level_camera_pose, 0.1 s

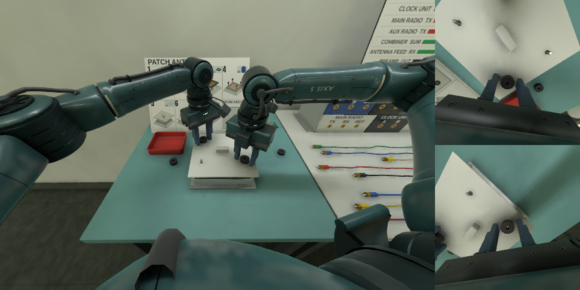R 80 313 289, 0 100 0, 83 0 -55, 38. L -48 315 381, 0 100 -1, -77 0 -64, 38. Base. Head -16 42. Camera 1193, 0 67 74, 100 0 0
R520578322500600500583500445038 L488579345500600499423500436038 B500500500 E500500

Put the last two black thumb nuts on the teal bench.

R520578322500600500544500410038 L488579345500600500401500484038 E501500
